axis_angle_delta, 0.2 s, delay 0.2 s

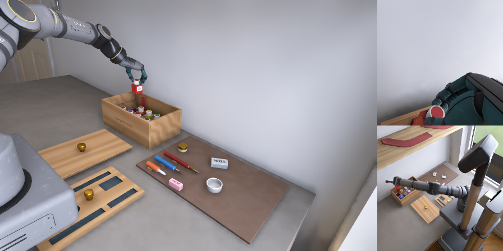R 629 301 180, 31 26 -91, 64 -76 1, 17, tips 13 24 104, 18 53 105, 3 55 105. Base. Camera 47 -443 472, 70 55 -46, 65 -75 9

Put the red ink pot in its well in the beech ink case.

position: -0.3 2.6 -0.4; rotation: 0.83 -0.28 0.48 0.3; gripper: 0.2; thumb: 0.0 1.2 -0.3; index: -0.1 -0.8 -0.3; middle: 0.0 -0.6 -0.2
base: 0.0 0.0 0.0
